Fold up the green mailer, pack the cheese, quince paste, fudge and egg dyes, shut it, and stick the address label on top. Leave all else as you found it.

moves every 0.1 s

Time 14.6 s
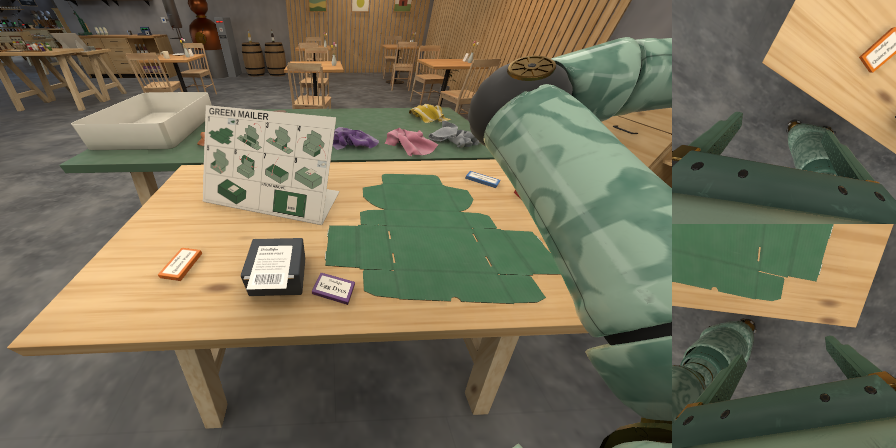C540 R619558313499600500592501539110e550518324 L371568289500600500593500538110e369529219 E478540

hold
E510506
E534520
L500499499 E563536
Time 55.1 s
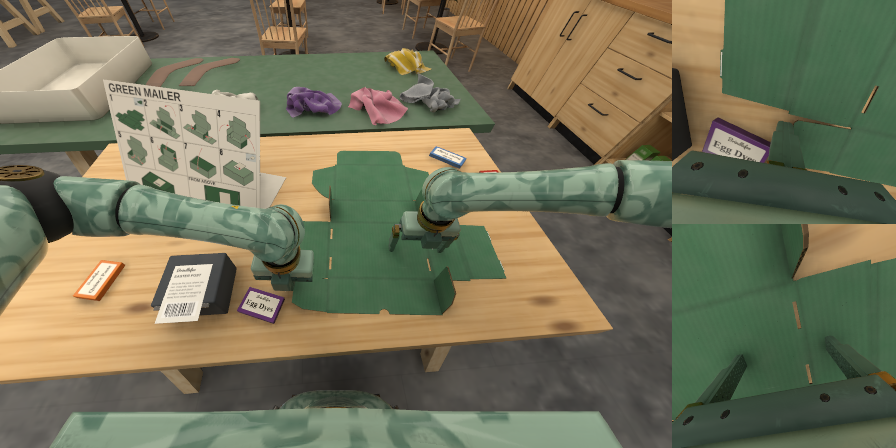C553 R549630331500600508600501497110e606546294 L474631304495600500600505498000e407554300 E500553

L505485500500500491500
R500507500 L507482500499500485500
L510482500499500482500
L514482501500500483500
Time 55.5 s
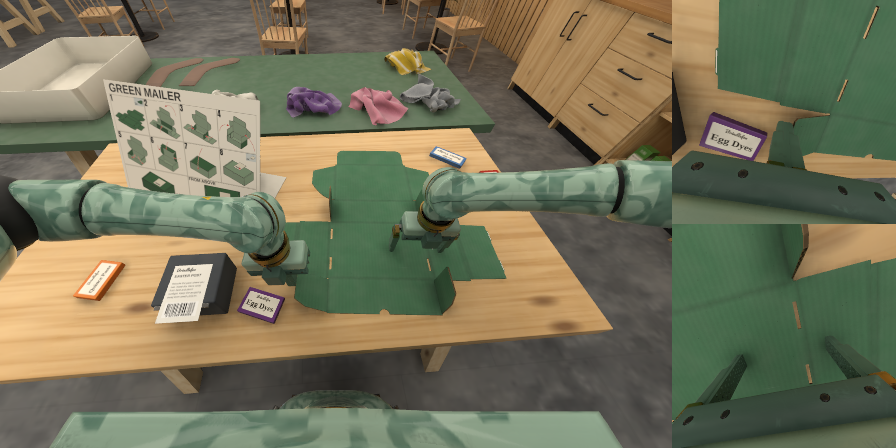C553 R549630331500600509600501497110e607546294 L477623304516599499599484498000e398554295 E500553

L517483501500500490500
L520486501
L524490500
L528495500500500501500
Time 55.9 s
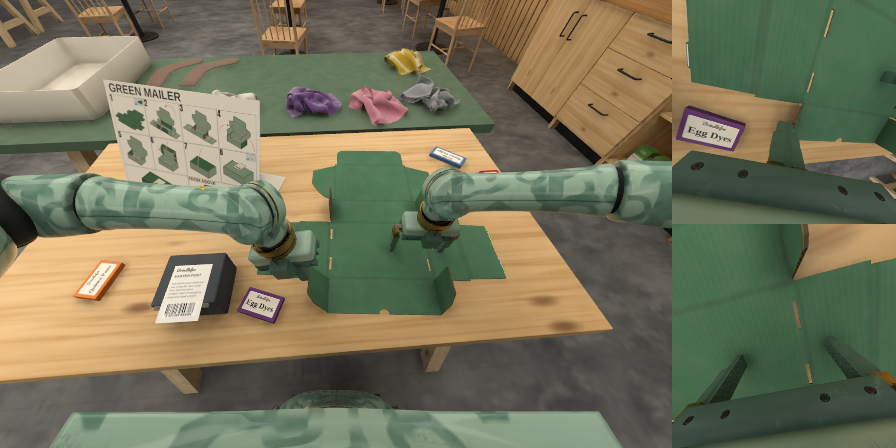C553 R549630331500600509600501497110e607546294 L484617304524597499597476498000e401553297 E500553

L531499500
L535502500
L535509500
L533517499500500500500
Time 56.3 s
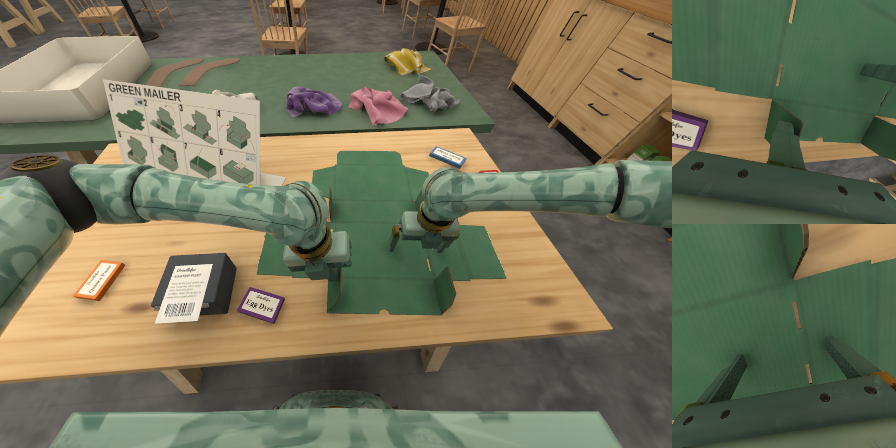C553 R549630331500600509600501497110e606546294 L498617304523597499597477498000e416554303 E500553

L526523499
L518525500
L509520500
L504513500
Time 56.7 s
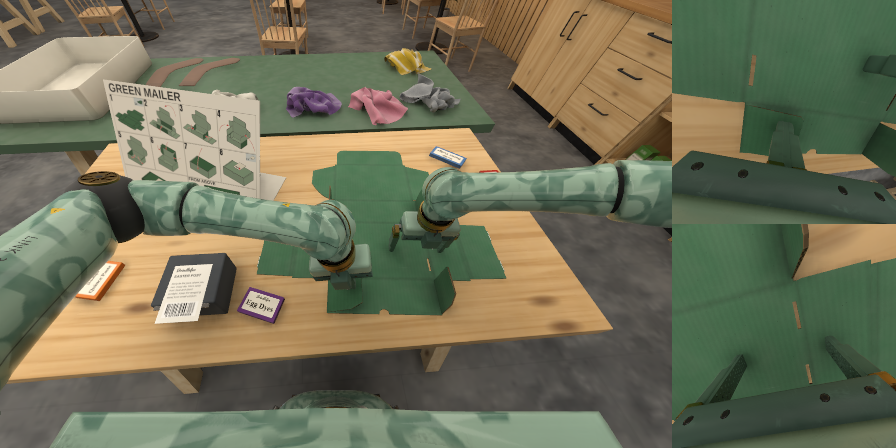C553 R549630331500600508600501497110e606546294 L509628303523597499597477498000e425561304 E500553

L501507501
L500504501
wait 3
L499501501
L494489501
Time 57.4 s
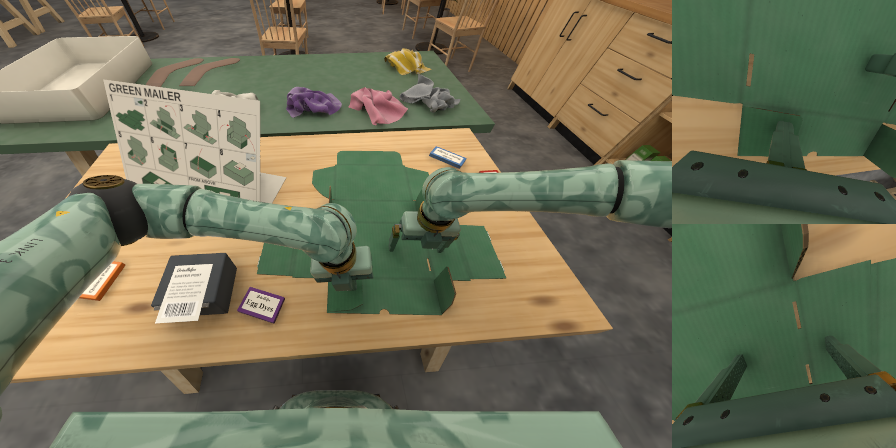C553 R549630331500600509600501497110e607546294 L509628304523597500597477498000e425562304 E500553

R500505500 L486474501
R500494500 L471470501
R500481500 L459474502
R500470500 L454475501
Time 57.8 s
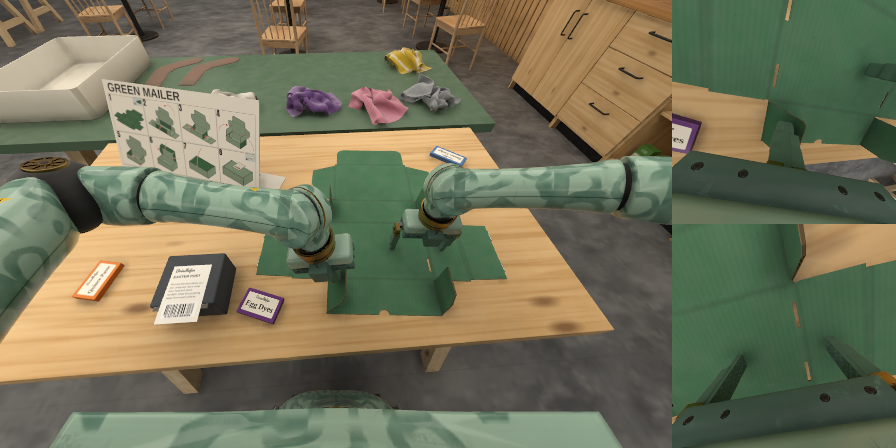C553 R549628330500600508600500497110e607543293 L500619303523597500597477498000e412553302 E500553

R500468499 L457475500
R500480499 L474485500500501500500
L491495500
L499500500
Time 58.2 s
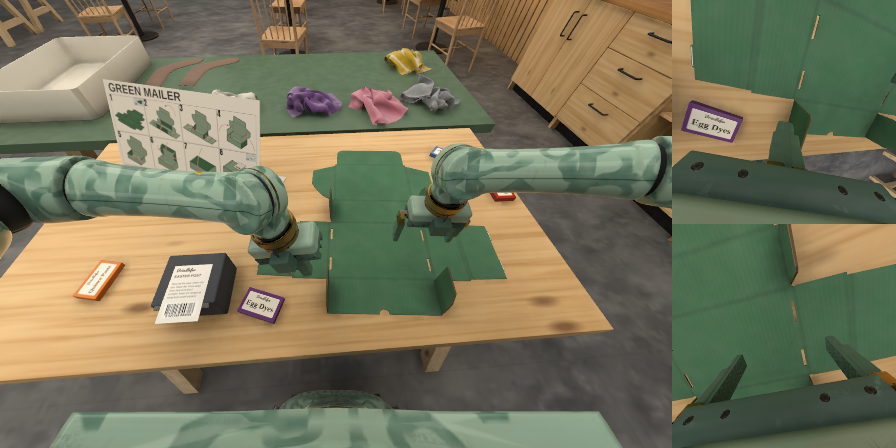C553 R549618330500600509600501497110e609539292 L486611304524597500597476497000e401548298 E500553

hold
hold
hold
R500500500 L499500499
hold
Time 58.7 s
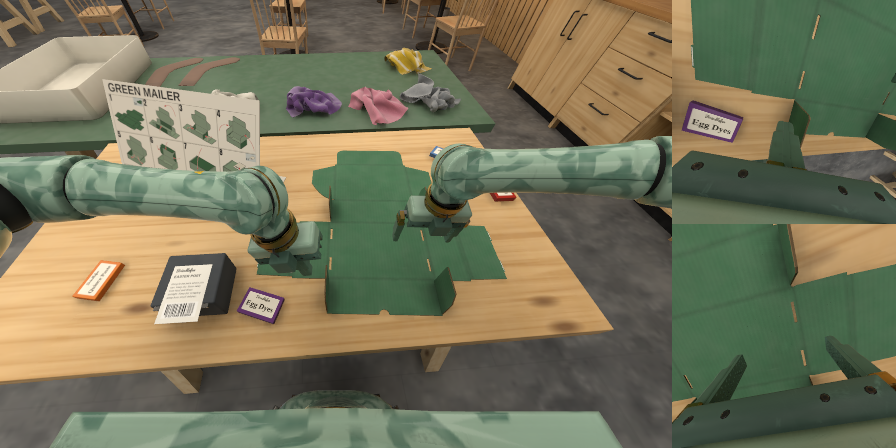C553 R549618330500600509600501498110e609539292 L485611304524597499597476497000e401548298 E500553

hold
hold
R490488502 L513496488498500510540
R480482506 L525494478497500519500
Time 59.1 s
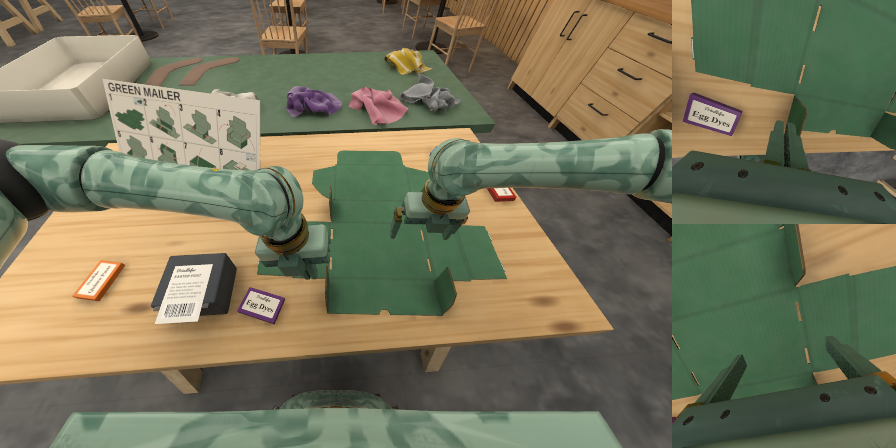C553 R546614331500600509600500498110e608538293 L489610300514599498599486498019e406546301 E500553

R473504508 L523506480498500519500
R468530508 L515521486499500513500
R476537506 L506525493500500506500
R488531503 L501521497500500502500e508517499
